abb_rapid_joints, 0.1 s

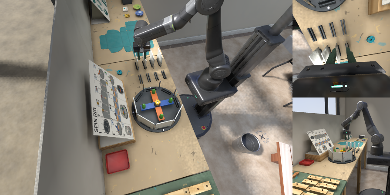R joints 27 37 83 0 60 -105, 480 -285 179, -1 0 -100, 98 -20 -1, 32. Torso joints 522. Base. Camera 692 405 917, -17 -45 -88, -95 31 2
MoveAbsJ [26.8,36.8,83.2,0.0,60.4,-105.0], vmax, fine, tool0;
g_MoveTo 32.2;
Set_torso [521.9];
Set_base [0.0,0.0,0.0];

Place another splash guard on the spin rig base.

MoveAbsJ [30.7,41.1,77.1,-0.3,61.8,-112.8], vmax, fine, tool0;
Set_base [0.0,-0.1,0.0];
